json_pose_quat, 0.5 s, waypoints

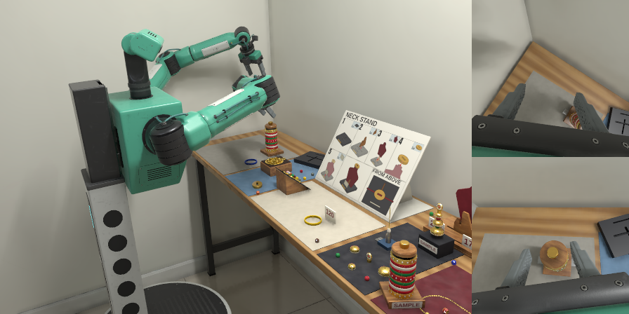R 672 249 196, 65 15 -75, 22 -98 0, 60. L 725 446 351, 39 16 -91, 39 -92 0, 75. Base. Camera -236 -1471 732, 36 86 -36, 91 -42 -7
{"right": {"position": [0.672, 0.249, 0.196], "rotation": [0.040, -0.930, -0.101, -0.352], "gripper": 0.060}, "left": {"position": [0.725, 0.446, 0.351], "rotation": [0.041, -0.958, -0.192, -0.211], "gripper": 0.075}, "base": [0.000, 0.000, 0.000]}

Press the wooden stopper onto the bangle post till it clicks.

{"right": {"position": [0.579, 0.228, 0.247]}, "left": {"position": [0.724, 0.446, 0.351]}}
